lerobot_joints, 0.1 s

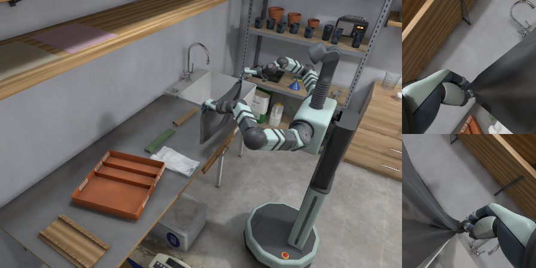R joints 100 68 107 121 54 23 -60, 551 -216 1194, 50 15 -85, 81 25 53, 0, tips 15 45 100, 18 49 106, 5 42 104, -10 40 103. L joints 133 60 65 121 45 28 -46, 565 212 1191, 51 -8 -85, -84 15 -52, 0, tips 12 -44 100, 18 -47 105, 4 -47 104, -11 -43 102. Torso joints 783. Base. Camera -37 1333 2039, 38 -68 -62, -86 -51 3
{"right_j1.pos": 100.1, "right_j2.pos": 68.1, "right_j3.pos": 107.0, "right_j4.pos": 121.3, "right_j5.pos": 53.5, "right_j6.pos": 23.0, "right_j7.pos": -60.2, "right_grip.pos": 0, "right_thumb_x.pos": 14.8, "right_thumb_y.pos": 44.8, "right_thumb_z.pos": 100.0, "right_index_x.pos": 18.0, "right_index_y.pos": 49.1, "right_index_z.pos": 106.1, "right_middle_x.pos": 5.1, "right_middle_y.pos": 42.2, "right_middle_z.pos": 104.1, "right_ring_x.pos": -10.1, "right_ring_y.pos": 40.2, "right_ring_z.pos": 102.6, "left_j1.pos": 133.3, "left_j2.pos": 60.1, "left_j3.pos": 64.6, "left_j4.pos": 121.1, "left_j5.pos": 44.6, "left_j6.pos": 27.5, "left_j7.pos": -46.1, "left_grip.pos": 0, "left_thumb_x.pos": 12.2, "left_thumb_y.pos": -44.1, "left_thumb_z.pos": 99.9, "left_index_x.pos": 18.2, "left_index_y.pos": -46.7, "left_index_z.pos": 105.2, "left_middle_x.pos": 4.2, "left_middle_y.pos": -46.9, "left_middle_z.pos": 103.8, "left_ring_x.pos": -11.0, "left_ring_y.pos": -42.8, "left_ring_z.pos": 102.2, "t1.pos": 782.7, "forward.pos": 0.0, "left.pos": 0.0, "turn_left.pos": 0.0}

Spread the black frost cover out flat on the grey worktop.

{"right_j1.pos": 100.1, "right_j2.pos": 68.0, "right_j3.pos": 106.9, "right_j4.pos": 121.3, "right_j5.pos": 53.6, "right_j6.pos": 23.0, "right_j7.pos": -60.2, "right_grip.pos": 0, "right_thumb_x.pos": 17.4, "right_thumb_y.pos": 66.3, "right_thumb_z.pos": 85.2, "right_index_x.pos": 16.5, "right_index_y.pos": 25.8, "right_index_z.pos": 94.6, "right_middle_x.pos": 4.5, "right_middle_y.pos": 34.8, "right_middle_z.pos": 99.8, "right_ring_x.pos": -10.1, "right_ring_y.pos": 40.2, "right_ring_z.pos": 102.6, "left_j1.pos": 133.3, "left_j2.pos": 60.1, "left_j3.pos": 64.6, "left_j4.pos": 121.1, "left_j5.pos": 44.6, "left_j6.pos": 27.5, "left_j7.pos": -46.1, "left_grip.pos": 0, "left_thumb_x.pos": 17.7, "left_thumb_y.pos": -66.2, "left_thumb_z.pos": 85.1, "left_index_x.pos": 15.8, "left_index_y.pos": -26.2, "left_index_z.pos": 95.0, "left_middle_x.pos": 4.2, "left_middle_y.pos": -39.0, "left_middle_z.pos": 99.9, "left_ring_x.pos": -10.5, "left_ring_y.pos": -43.2, "left_ring_z.pos": 102.2, "t1.pos": 782.7, "forward.pos": 0.0, "left.pos": -0.1, "turn_left.pos": 0.0}
